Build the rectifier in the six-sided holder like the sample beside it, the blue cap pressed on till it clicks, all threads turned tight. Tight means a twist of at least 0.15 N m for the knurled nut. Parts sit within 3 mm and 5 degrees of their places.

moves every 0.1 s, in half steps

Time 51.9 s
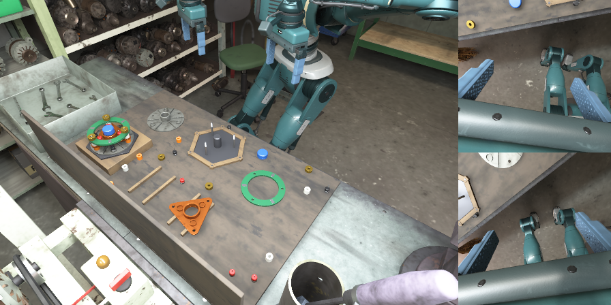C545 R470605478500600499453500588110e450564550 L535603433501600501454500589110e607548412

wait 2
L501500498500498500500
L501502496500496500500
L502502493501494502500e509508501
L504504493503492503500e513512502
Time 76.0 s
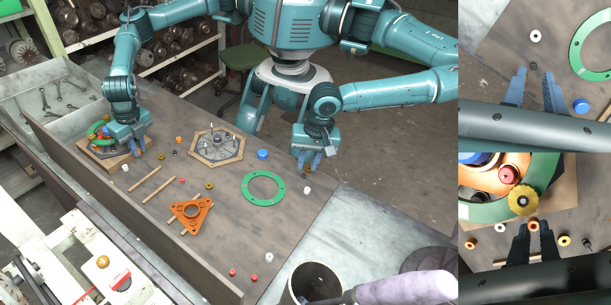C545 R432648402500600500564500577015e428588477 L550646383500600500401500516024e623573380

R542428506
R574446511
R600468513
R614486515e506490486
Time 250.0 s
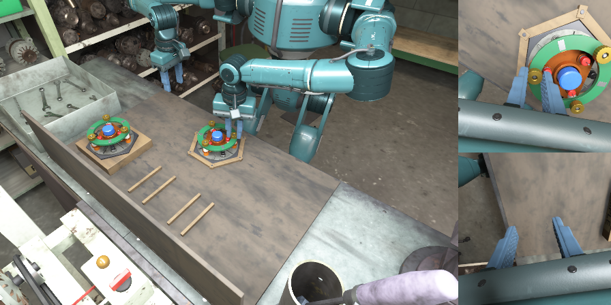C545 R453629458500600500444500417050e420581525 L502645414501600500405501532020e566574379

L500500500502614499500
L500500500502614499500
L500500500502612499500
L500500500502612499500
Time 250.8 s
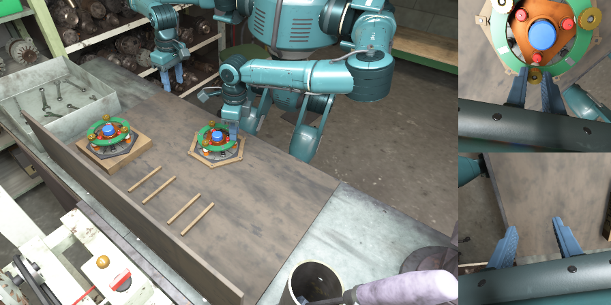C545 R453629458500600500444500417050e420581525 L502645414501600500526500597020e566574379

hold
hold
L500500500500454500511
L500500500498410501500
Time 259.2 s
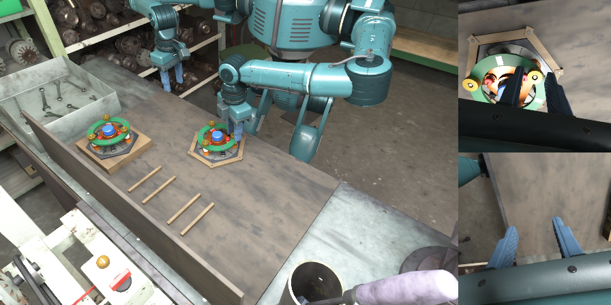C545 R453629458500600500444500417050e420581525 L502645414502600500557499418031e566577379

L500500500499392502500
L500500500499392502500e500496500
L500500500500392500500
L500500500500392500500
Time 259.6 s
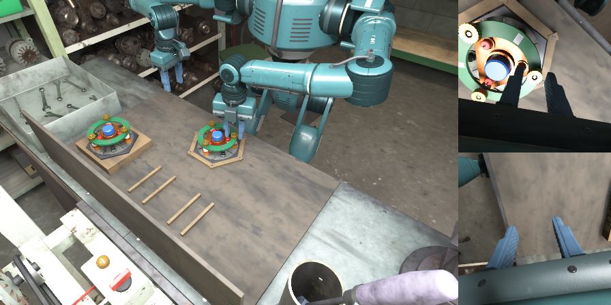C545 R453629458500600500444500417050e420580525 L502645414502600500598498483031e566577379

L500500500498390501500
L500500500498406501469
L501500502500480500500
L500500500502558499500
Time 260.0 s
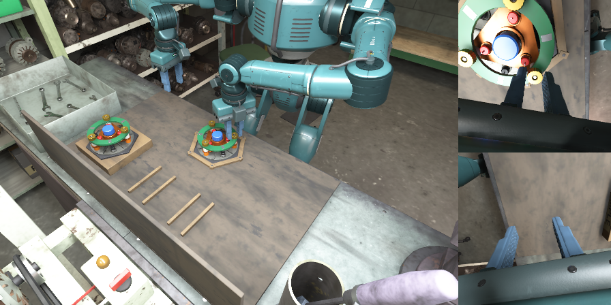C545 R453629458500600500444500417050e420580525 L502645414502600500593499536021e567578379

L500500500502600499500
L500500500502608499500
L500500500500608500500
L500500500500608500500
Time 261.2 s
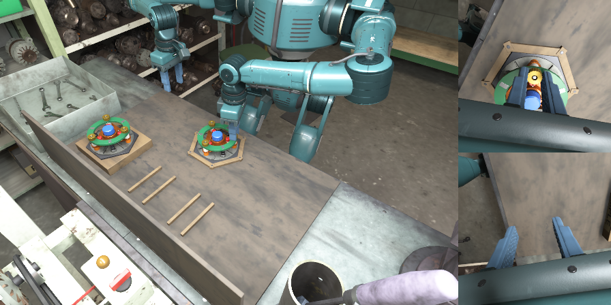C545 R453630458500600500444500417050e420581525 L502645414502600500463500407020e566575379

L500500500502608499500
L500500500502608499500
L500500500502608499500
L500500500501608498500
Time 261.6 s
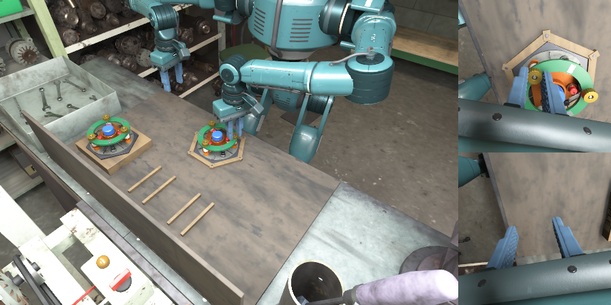C545 R453629458500600500444500417050e420581525 L502645414501600500408501461019e566575379

L500500500501608498500
L500500500502610499500
L500500500502610499500
L500500500502610499500
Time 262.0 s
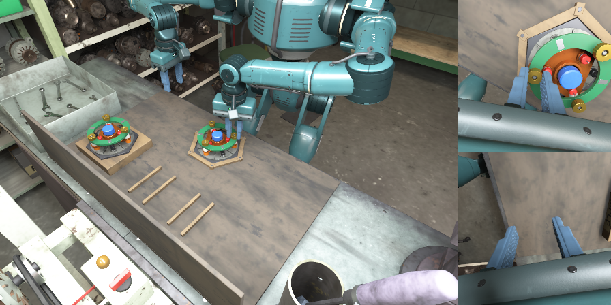C545 R453629458500600500444500417050e420581525 L502645414501600500407501537019e566575379

L501500502501612498500
L500500500501604498500
L500500500500566500500
L500500500500526500500
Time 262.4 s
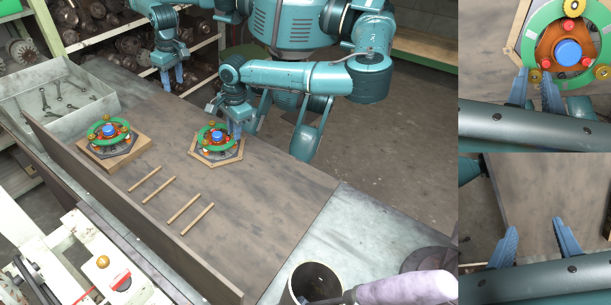C545 R453629458500600500444500417050e420581525 L502645414502600500450501586019e566575379

hold
hold
L500500500500544500500
L500500500502588499500e500494500
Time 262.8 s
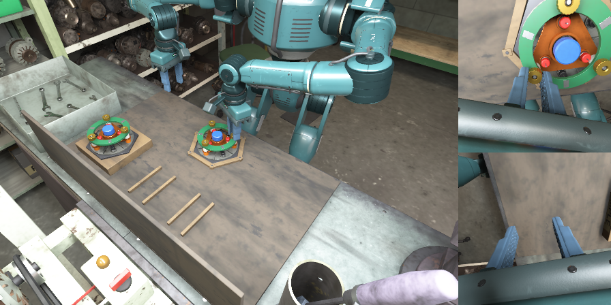C545 R453629458500600500444500417050e420581525 L502645414502600500461501592019e566575379

L500500500502608499500
L500500500500602500500
L500500500500566500500
L500500500500526500500
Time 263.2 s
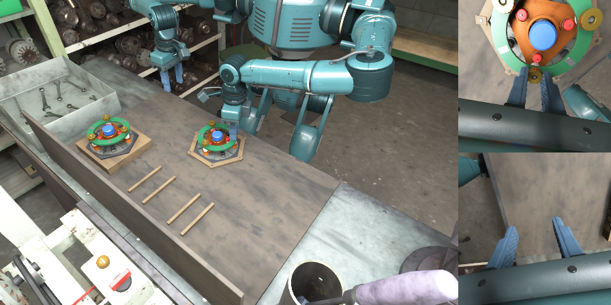C545 R453630458500600500444500417050e420580525 L502645414502600500526500597019e566574379

hold
hold
L500500500500500500510
L500500500500500500508
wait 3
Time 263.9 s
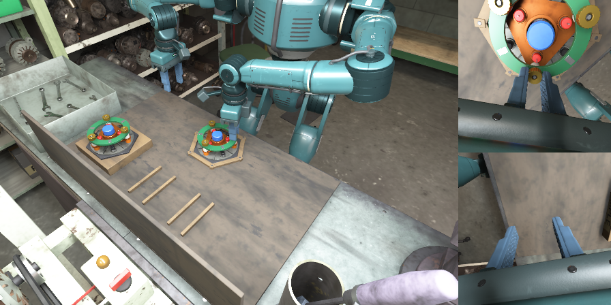C545 R453629458500600500444500417050e420580525 L502645414502600500528500596021e566574379

hold
L500498500
L504480499500498500500
L510462493500494500524
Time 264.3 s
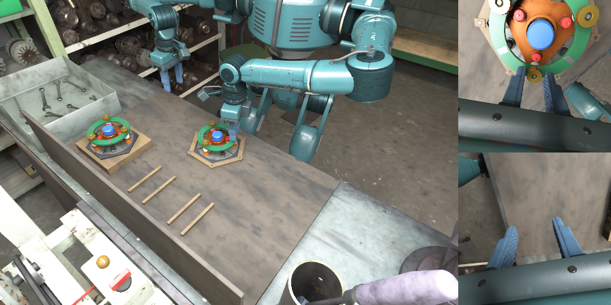C545 R453630458500600500444500417050e420580525 L502643414502600500527500596026e567574379

L532458475500486500500
L558464457500478500500
L571468447501472502500
L573470446501470502500
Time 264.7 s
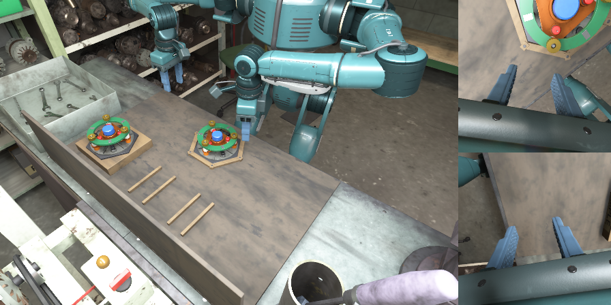C545 R453629458500600500444500417050e420580525 L513635406501600500513500599050e580569375

L575470445500470500500e594478492
L575472445500472500500
L575478445500472500500
L572482449500472500500
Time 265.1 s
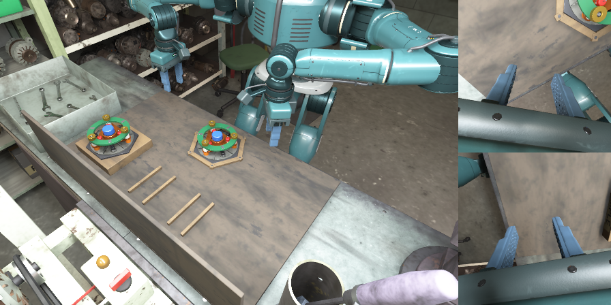C545 R453629458500600500444500417050e420581525 L528630395500600500492500600050e601566375

L559494459499478498500
L539506471499484498500
L519510486
L506504494
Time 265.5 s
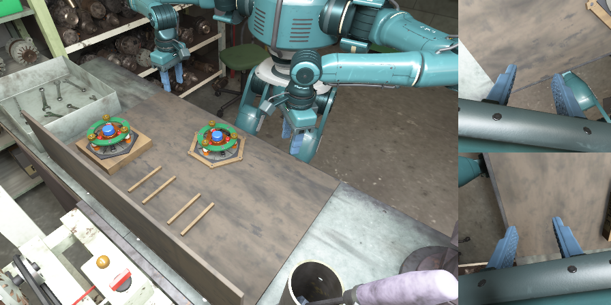C545 R453629458500600500444500417050e420581525 L538630388500600500479500598050e611567376

L500500500500500500500
hold
hold
hold
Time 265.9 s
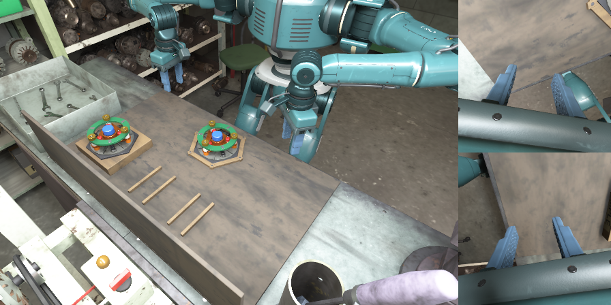C545 R453629458500600500444500417050e420581525 L538630388500600500479500598050e611567376

hold
hold
hold
hold
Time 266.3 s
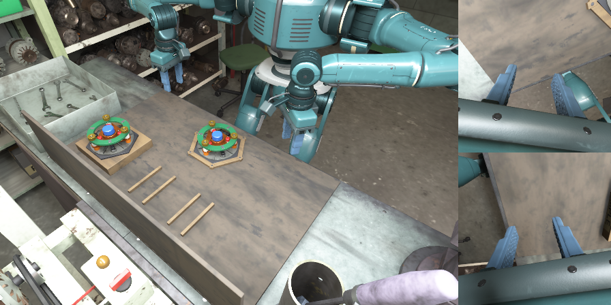C545 R453629458500600500444500417050e420581525 L538630388500600500479500598050e611567376

done
